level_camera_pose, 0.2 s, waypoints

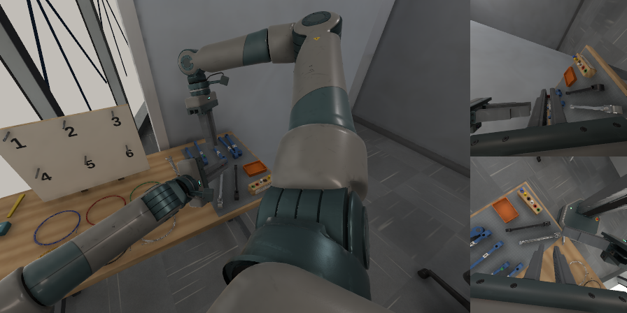R -77 411 573, 18 94 -29, -31 -22 -92, 22. L -40 444 503, 48 29 83, 23 87 -44, 8. Camera 627, 0 63 78, 100 0 0
R481603393518594471469478408022 L490611376548529583523587456008

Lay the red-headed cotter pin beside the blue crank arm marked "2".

R481606381524591466477471407022 L490611376548529583523587456000
